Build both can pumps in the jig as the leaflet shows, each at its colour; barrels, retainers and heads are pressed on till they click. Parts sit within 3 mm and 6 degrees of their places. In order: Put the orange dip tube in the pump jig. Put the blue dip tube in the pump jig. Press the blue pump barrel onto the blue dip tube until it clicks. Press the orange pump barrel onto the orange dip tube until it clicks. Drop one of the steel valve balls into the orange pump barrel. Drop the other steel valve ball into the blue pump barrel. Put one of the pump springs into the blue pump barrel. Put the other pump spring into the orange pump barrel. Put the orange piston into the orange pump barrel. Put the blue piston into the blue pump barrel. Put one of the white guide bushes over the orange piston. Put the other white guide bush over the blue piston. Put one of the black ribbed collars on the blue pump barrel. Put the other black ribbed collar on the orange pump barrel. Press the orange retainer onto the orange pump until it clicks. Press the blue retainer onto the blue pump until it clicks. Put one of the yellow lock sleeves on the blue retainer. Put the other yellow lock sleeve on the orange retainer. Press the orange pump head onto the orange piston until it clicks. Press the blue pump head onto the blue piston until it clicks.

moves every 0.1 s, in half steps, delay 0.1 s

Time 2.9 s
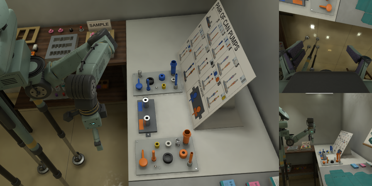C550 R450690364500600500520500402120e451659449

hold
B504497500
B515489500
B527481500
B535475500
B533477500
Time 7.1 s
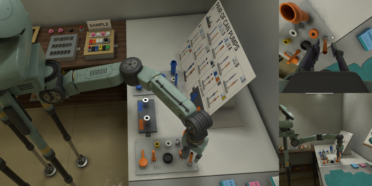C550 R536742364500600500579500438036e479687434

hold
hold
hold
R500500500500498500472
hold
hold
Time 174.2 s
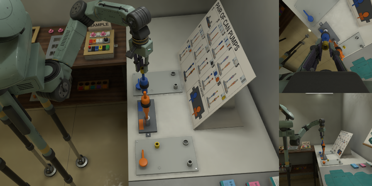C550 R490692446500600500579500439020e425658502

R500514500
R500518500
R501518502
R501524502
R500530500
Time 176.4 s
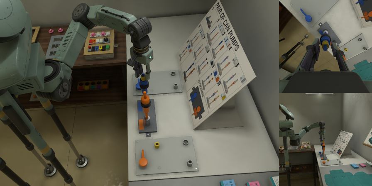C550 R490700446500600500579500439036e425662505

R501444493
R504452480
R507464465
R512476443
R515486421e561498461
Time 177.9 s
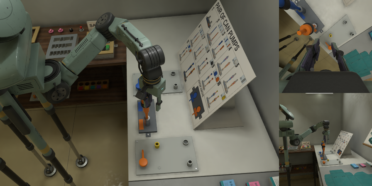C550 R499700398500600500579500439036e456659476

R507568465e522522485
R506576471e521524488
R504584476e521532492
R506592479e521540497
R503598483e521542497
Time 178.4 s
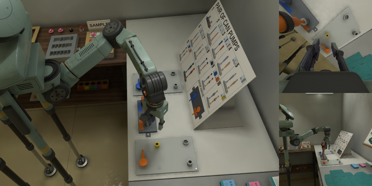C550 R501724389500600500579500439036e464669472

R503604488e519546497
R501590493e515542499
R500572496e512534501
R499544498
R500518500
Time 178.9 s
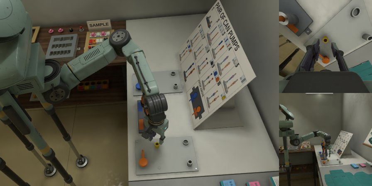C550 R501745387500600500579500438036e468678471

hold
hold
hold
Re493468495
Re487438486
Re482428482
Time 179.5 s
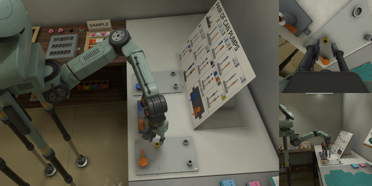C550 R501746387500600500579500439036e467672470

Re482432477
Re481434474
Re480438472
Re481444469
Re485462478
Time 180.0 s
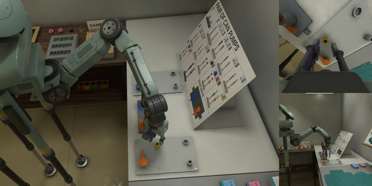C550 R501746387500600500579500439036e462658464

hold
hold
R501524502e512524507
R501546502e524546513
R500550500e528554515
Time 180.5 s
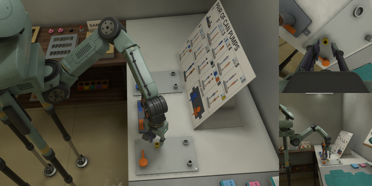C550 R501749388500600500579500439036e461655462

R500542500e522552514
R500524500e513532509
hold
hold
hold
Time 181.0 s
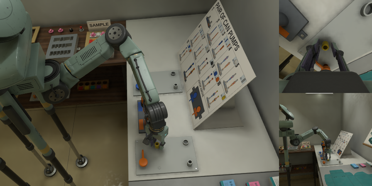C550 R502757387500600500579500439036e466665465

R500500500500500500480
hold
hold
hold
hold
hold
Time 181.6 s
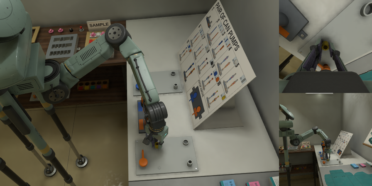C550 R502757387500600500579500439020e466665465

R500486500e501506506
R500464500e500518518
R498436501e500526527
R499410503e499530530
R499398507e500526522
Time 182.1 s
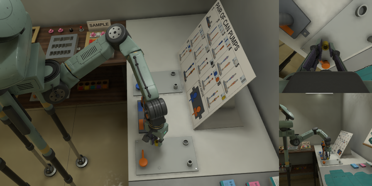C550 R501746387500600499579499438020e465670470

R497394512e495504513
R495394516e494498510
R494396519e490486507
R492400524
R490410529
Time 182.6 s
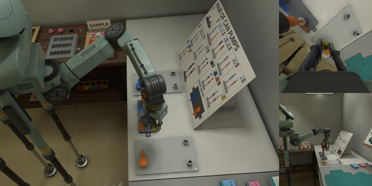C550 R500720391500600499579499439020e464670473

R488420535
R488432539
R484438550
R480444559e461476535
R479452566
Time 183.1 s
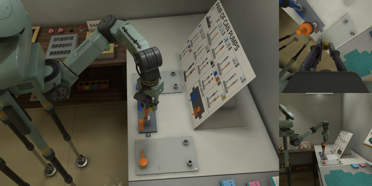C550 R496697403500600499579499439020e454661481

R477460571
R480480559
R486504540
R494516521
hold
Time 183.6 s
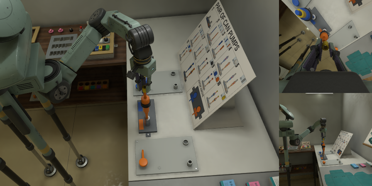C550 R491692418500600499579500439020e446662490

hold
hold
R500502500
R500504500
R500508500
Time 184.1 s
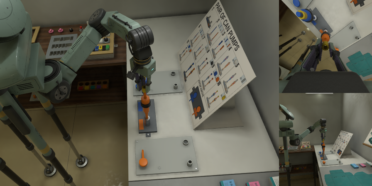C550 R491693418500600500579500439020e446662490

R500514500
R500516500
R500518500
R500524500
R500532500
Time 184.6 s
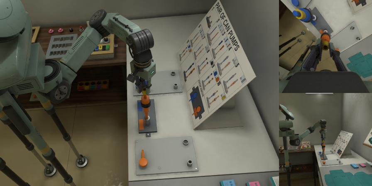C550 R491697418500600500579500439020e447664491

R500534500e497508508
R500532500e497508508
R499518498
R499506498
hold
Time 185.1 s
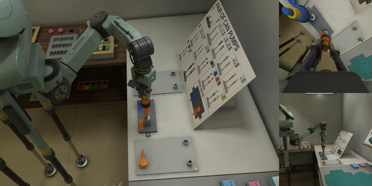C550 R491704418500600500579500439020e446667493

hold
R500500500500500500534
hold
hold
hold
hold
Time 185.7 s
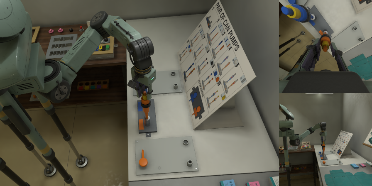C550 R491704418500600500579500439035e446667493

hold
hold
hold
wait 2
R500486500
R500462500
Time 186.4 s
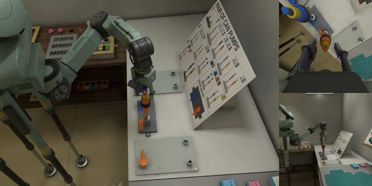C550 R491704418500600500579500439054e446667493

R499446498
R499446494500498500500
R497460481500496500500
R495484462500494500500
R494510443500492500500
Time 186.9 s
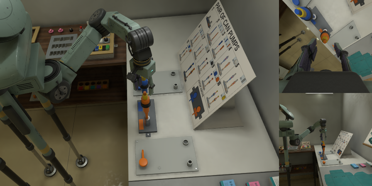C550 R491692416500600500580500440054e447662489

R493534426500490500500e527486460
R490550416500488500500
R489560414500486500500e548516452
R491566413500486500500e557534448
R491572413499486498500e551530446
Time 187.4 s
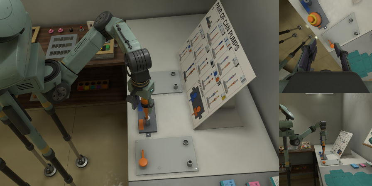C550 R488704394500600500586501449054e459662475

R491576418499484498500
R490578425500484500500
R492580433498486501500
R493584441497488499500
R495586453497488499500e524528466
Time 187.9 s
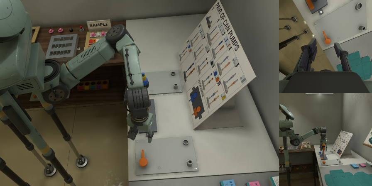C550 R486723375499600501592501461054e468667463

R497584466497490499500e520526472
R498574479499492498500
R499562489499494498500
R500542496
R500518500
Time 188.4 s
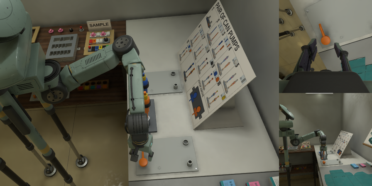C550 R485744366500600500595500469054e473675455

R500504500
hold
hold
R500518500
R500538500
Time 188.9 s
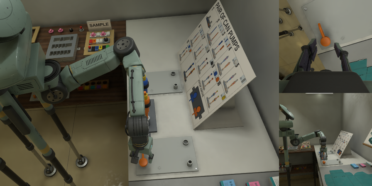C550 R485748366501600500595499469054e474677455

R500542500
R500534500
R500520500e502506499
R500508500e500498500
Re500496500
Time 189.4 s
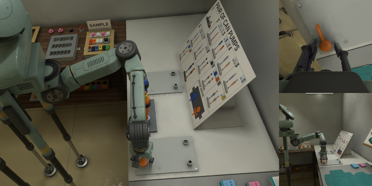C550 R485755366500600500595500469054e475681455

hold
R500500500500500500466
hold
hold
hold
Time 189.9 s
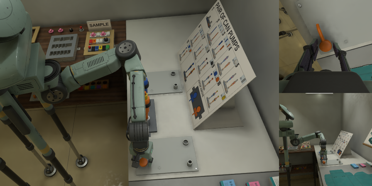C550 R485755366500600500595500469043e475680455

hold
hold
hold
hold
R500498500
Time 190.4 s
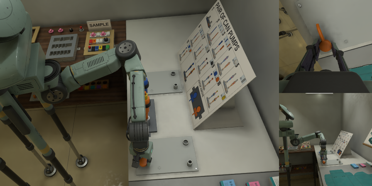C550 R485755366500600500595500469036e475680455

R500490500
R500478500
R500466500500510500500
R500456500501522502500
R500454500501530502500
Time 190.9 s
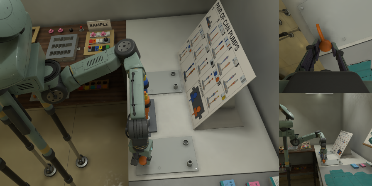C550 R485748366500600500592500462035e474678455

R500460500500540500500e496486502
R500476500500556500500e498496501
R502492499500572500500e503510501
R500500500500588500500e505522502
R500500500500598500500
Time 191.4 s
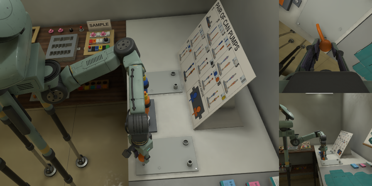C550 R485742366500600500555500417035e474679456

R500500500500602500500e506522499
R500502500500604500500
R500502500500606500500e504520500
R500500500500606500500
R500500500500604500500e504516498
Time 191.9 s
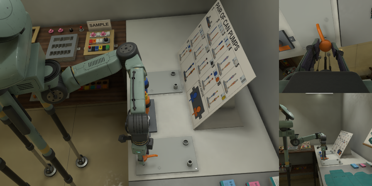C550 R485743366500600500462500408035e476685456

R500500500502604499500
R500500500500604500500e504516498
R500500500500606500500
R500500500500606500500e503516496
R500500500500602500500
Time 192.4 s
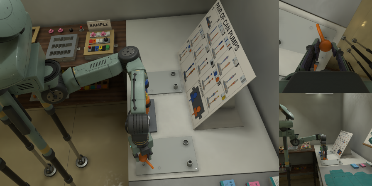C550 R485743366500600500402500482035e476690456

R500500500500594500500e502510499
R500496500500578500500
R499478503500556500500
R500456509500534500500
R502438521500530500500e492472515
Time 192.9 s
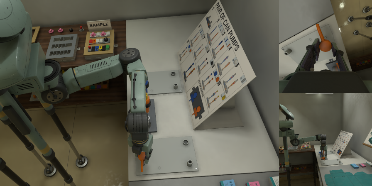C550 R485739367500600500409500542035e477691455

R504434531500534500500e485452528
R505438538500536500500e478442533
R504442540500536500500e479456535
R504448540500538500500e476456534
R506452539500538500500e476460532
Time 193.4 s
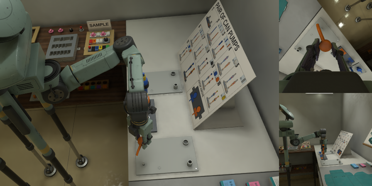C550 R486722376500600499428501569035e472680463

R505454542502538499500e481478529
R505456542503538501500e484488526
R504458540501536502500e477472529
R505456542500538500500e475470530
R505458542500538500500e480486528
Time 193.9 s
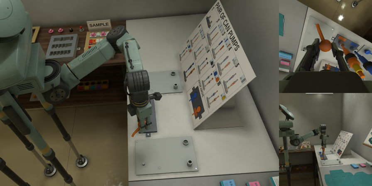C550 R488710387500600500456500590035e466673471

R506460544500538500500e486498522
R506458544501538502500e483492524
R504458545502538499500e472474525
R505458547502538499500e473478527
R506458548500536500500e478490524
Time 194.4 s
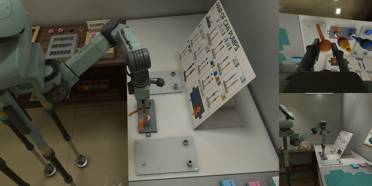C550 R489697401500600500496500600035e458668480

R507460555500536500500e471482527
R507460559500538500500e466478530
R505470555501532502500e467480527
R507484550503526501500e468484525
R504506536502518499500e477498522
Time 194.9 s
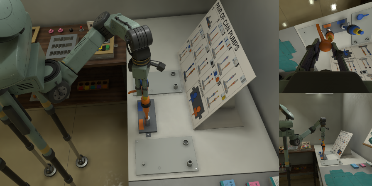C550 R491688416500600500526500597035e450663487

R502520521500510500500e489512519
R502518508500504500500
hold
hold
hold
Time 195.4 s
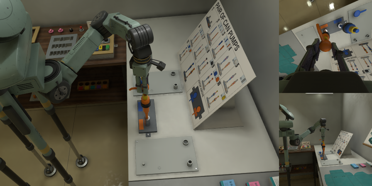C550 R491691418500600500531500595035e448665490

hold
R500502500
R500502500501500497500
R500506500
R500510500
R502512499
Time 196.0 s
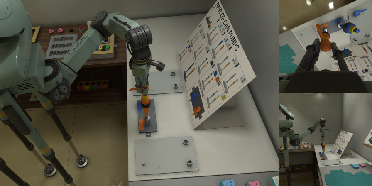C550 R491692418501600500531499595035e448665490

R500512500
R499512498
R500514500
R500518500
R501520502
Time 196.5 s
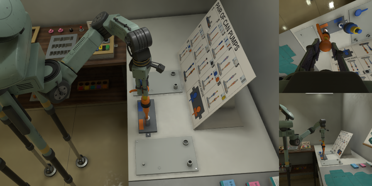C550 R491695418502600500531499595035e449667491

R501518502
R501522502501500502500
R503526501e498506505
R503530501
R501534502
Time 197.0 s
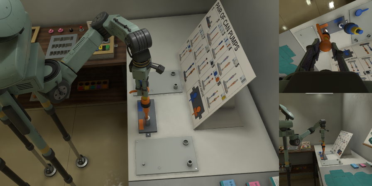C550 R491695418502600500531499595035e449667491

R503538501
R503502501500500500500
R504500500501500502500
hold
hold
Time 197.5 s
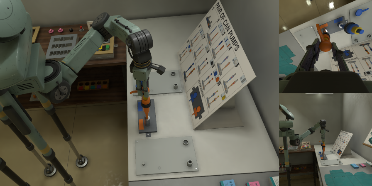C550 R491696418501600500531499595035e449668491

hold
R500500500
hold
R500498500500500500518
hold
R500498500
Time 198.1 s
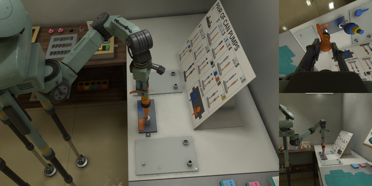C550 R491696418501600500531499595037e449668491

hold
hold
hold
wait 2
R500496500
R498480501
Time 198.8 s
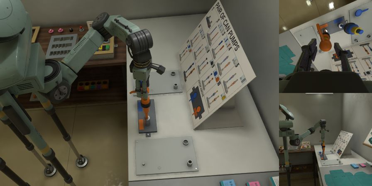C550 R491696418501600500531499595054e449668491

R498464505500498500500e493478495
R497464521500490500500
R493472541500482500500
R490486565500472500500e456498537
R487498582500466500500e441502549
